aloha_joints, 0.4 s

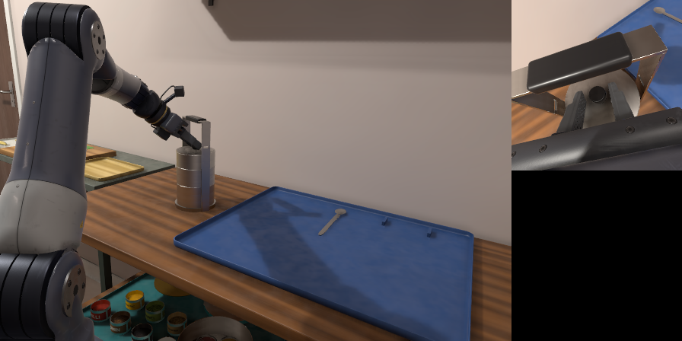R joints -34 33 69 -50 58 78, 629 211 189, 70 -30 -65, -40 -92 0, 35. Torso joints 376. Base. Camera -133 -445 401, 83 49 -28, 52 -85 5
[-0.593, 0.579, 1.200, -0.867, 1.004, 1.355, 0.32, 0.376, 0.000, 0.000, 0.000]

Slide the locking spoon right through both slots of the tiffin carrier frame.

[-0.681, 0.473, 1.290, -0.869, 1.070, 1.400, 0.32, 0.376, 0.000, 0.000, 0.000]
